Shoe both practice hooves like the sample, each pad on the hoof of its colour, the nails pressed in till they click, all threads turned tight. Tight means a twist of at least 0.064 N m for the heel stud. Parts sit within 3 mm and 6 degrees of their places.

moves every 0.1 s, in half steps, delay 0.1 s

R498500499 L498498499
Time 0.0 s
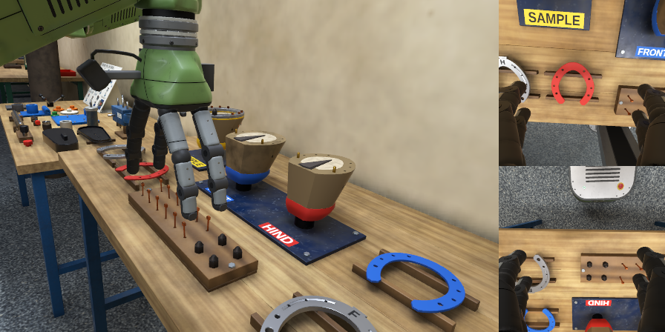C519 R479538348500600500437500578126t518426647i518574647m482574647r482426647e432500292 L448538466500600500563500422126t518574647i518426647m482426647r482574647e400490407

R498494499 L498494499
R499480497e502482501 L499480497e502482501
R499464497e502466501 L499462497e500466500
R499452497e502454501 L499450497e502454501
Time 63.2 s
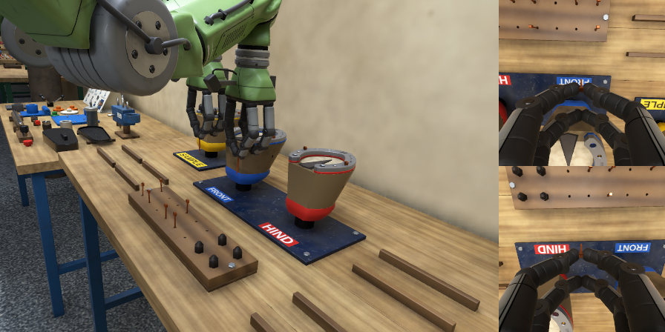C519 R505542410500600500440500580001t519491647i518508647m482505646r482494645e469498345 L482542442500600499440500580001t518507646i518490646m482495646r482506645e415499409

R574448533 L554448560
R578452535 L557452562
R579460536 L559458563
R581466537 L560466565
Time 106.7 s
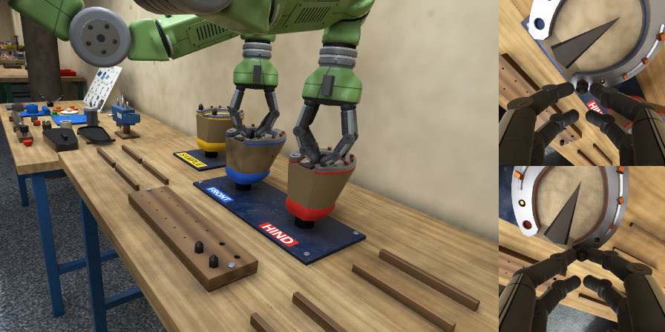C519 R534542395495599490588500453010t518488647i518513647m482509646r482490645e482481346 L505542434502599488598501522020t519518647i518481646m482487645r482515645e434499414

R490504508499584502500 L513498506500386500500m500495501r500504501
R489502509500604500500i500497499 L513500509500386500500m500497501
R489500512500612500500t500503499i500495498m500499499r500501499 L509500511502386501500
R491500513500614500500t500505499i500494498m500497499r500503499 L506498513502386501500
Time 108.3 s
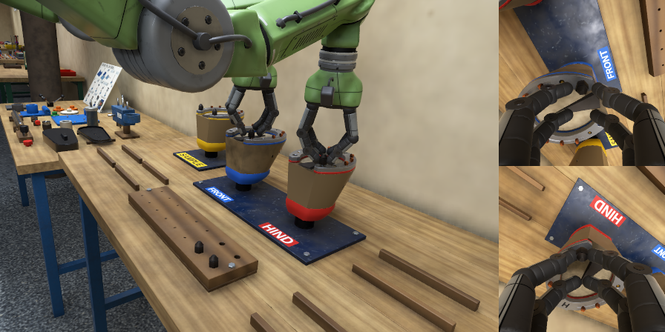C519 R538543402505599510413500549009t519488647i518513646m482506644r482493644e480499344 L502542442495599509410499457021t519519647i518481646m482482646r482519646e432487411

R508500488500614500500t500511496i499485494m500492497r500508497 L485500490502384501500
R506498487500612500500t500508497i499489496m500496499r500504499 L487498487502386501500
R503498485498614499500t500506498i499492497m500499500r500501500 L491498484500386500500
R500500486498614499500t500505498i499494498m500501500r500499500 L494500484500384500500
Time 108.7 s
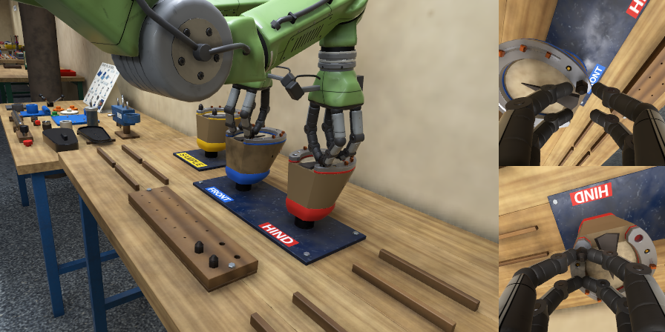C519 R540543399511599502478500597009t518488647i518513646m482506644r482493644e480501345 L499542439488599503471499404021t519519647i518481646m482482646r482519646e434481412

R498500484500614500500t500504498i499495498m500502500r500498500 L498502484500384500500
R494500484500614500500t500504499i499496499m500503501r500497501 L500502486500392500500
R491498484500612500500t500503499i499497499 L499500490500432500500
R489498488498612499500i499497499m500502501r500498501 L499498494500474500500
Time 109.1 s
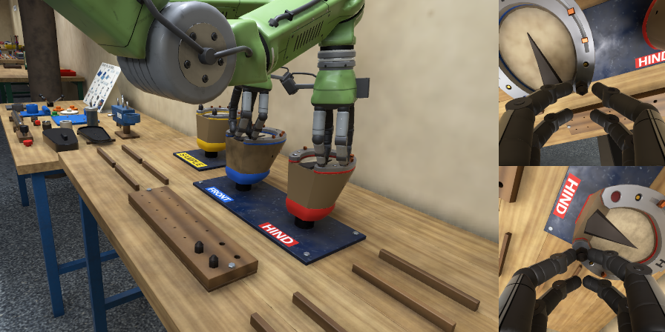C519 R539543396509599494557500582010t518488647i518514647m482509645r482491645e481501347 L500543437489599495541499409021t519519647i518481646m482482646r482519646e434476413

R488500489500614500500i499497499m500502501r500498501
R487500491500606500500t500502499i499497499
R491498496500566500500i499498499
R495498497498526499500i499498499m500501500r500499500
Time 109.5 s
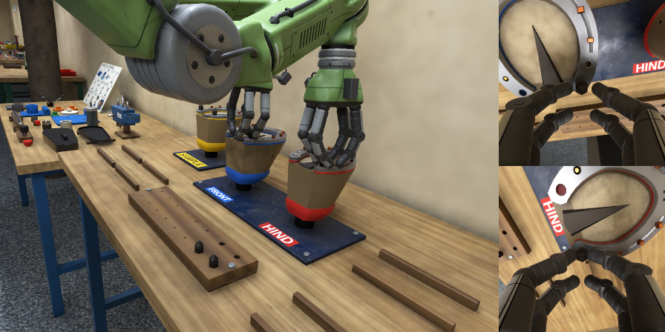C519 R537543394502599489596500527010t518487647i518514647m482510646r482489646e483502348 L500543436489599494543499409021t519519647i518481646m482482646r482519646e434476413

Ri499498499r500499500
R498500499t501503499i499497499
Rt501505498i499494498m500497499r500503499
R498498499t500507497i499492497m500495498r500506498
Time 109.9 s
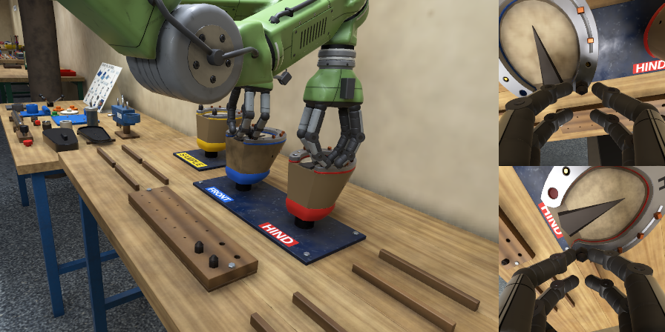C519 R537543394503599489597500525010t519488647i518514646m482511646r482489646e483502348 L500543436489599494542499409021t519519647i518481646m482482646r482519646e434476413

Rt500505498i499493498r500504498 Lt500497499i500502500m500502500r500498500
Rt500501499i500498499m500501500r500499500 L499502502503498499500t500494499i500505500m500504500r500496500
R498498499503500499500t500499500i500501500m500504501r500495501 L499502502504498498500t500495500m500504500
Rt500498500i500502500m500505501 Lt500496500i500505500m500504500r500496500
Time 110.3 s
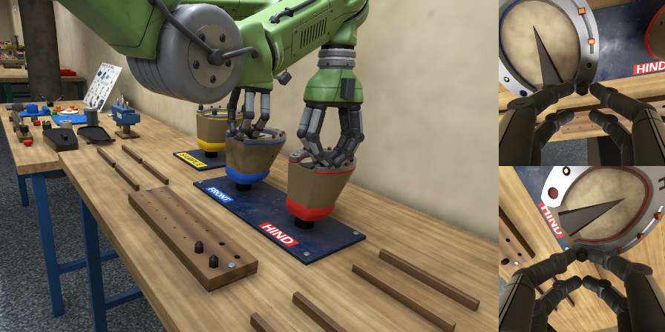C519 R537543394503599489597500525011t518487647i518514646m482509645r482490645e483502348 L500543437490599496543500410014t519514646i518485646m482484646r482516646e434476413

R498496499500496500500t500498500i500503500m500505501r500495501 Lt500501500i500501500m500501500r500499500
R502494501500472500500t500497500i500503500m500504501r500496501 Lt500494498i500509497m500509497r500492497
R505494503500444500500t500494500i500505500m500506501r500494501 L497500501500504500500t500484492i500523488m500522489r500478489
R507496504500414500500t500496500i500503500 L496500502500528500500t500475486i500535478m500533479r500467480
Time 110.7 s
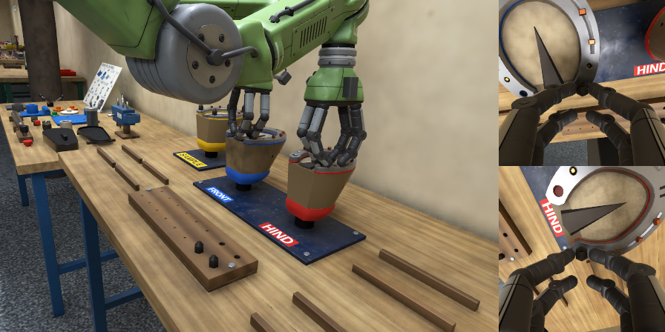C519 R538542395505599490590500544018t518483647i518517646m482514646r482485646e482502348 L500543437490599496542501409008t519513646i518488646m482494643r482507643e433477413

R509496508500394500500m500504500 L496498507500556500500t500475486i500534478m500527482
R508498510501386498500r500498500 L496498509500584500500i500534479r500474484
R507498512501384498500m500502500 L498498513500604500500t499475486i500535478m500527483
R503498514501384498500 L502498516502612501500r500474483
